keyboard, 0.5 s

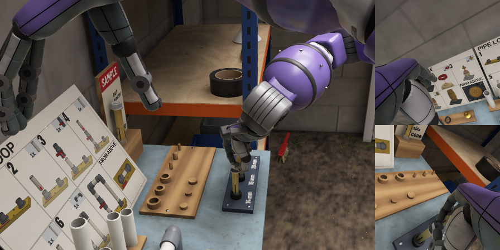R 72 515 788, -1 100 2, -31 -3 95, 5, tips 17 32 106, 18 60 108, 7 45 62, -10 43 56. L -103 149 345, 0 100 0, 100 0 8, 96, tips 15 12 123, 21 -106 124, 4 -106 125, -13 -107 122. Base. Camera 597, -3 45 89, 100 7 0

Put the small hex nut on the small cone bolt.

R> r7 s3 k1 q10 l1 z12 thumb -1 -10 1 index -2 11 0 middle 0 -1 4 ring 0 -1 3
